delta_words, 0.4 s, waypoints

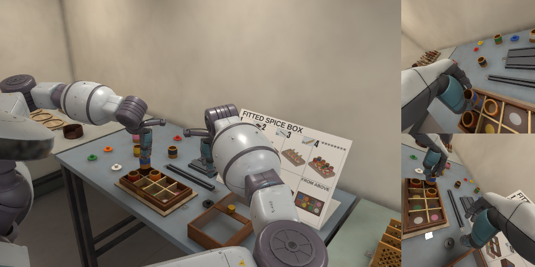R 32 566 931, 0 100 1, -7 -1 100, 52, tips 21 22 154, 34 94 155, 9 94 155. L -207 601 1076, -1 100 1, 7 1 -100, 33, tips 21 -28 153, 30 -80 155, 6 -83 155. Base. Camera 1511, 0 43 90, 100 -1 0

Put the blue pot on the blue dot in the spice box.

R right 0 open 1t500500500i500500500m500500500 L down 41 tipaway 1 tipleft 1 close 14t501489498i500508498m500502499 B500500500
